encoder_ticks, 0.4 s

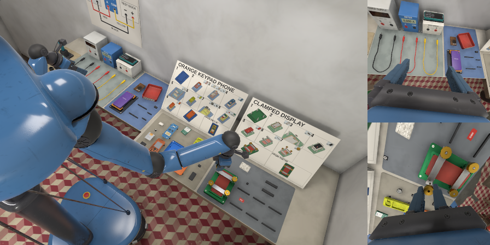R joints 40 24 82 0 -106 -166, 460 -537 887, 0 0 -100, -81 -58 0, 24. L joints 29 -5 138 22 -98 154, 452 328 1029, 64 -7 -77, -11 -99 0, 94. Torso joints 713. Base. Camera -91 -599 1879, 54 27 -80, 54 -84 8
2506,2322,2977,2049,844,163,24,2383,1989,3615,2303,938,3804,94,713,0,0,2048

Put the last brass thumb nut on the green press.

2513,2328,2952,2048,864,137,12,2382,1988,3615,2302,938,3805,94,713,0,0,2048
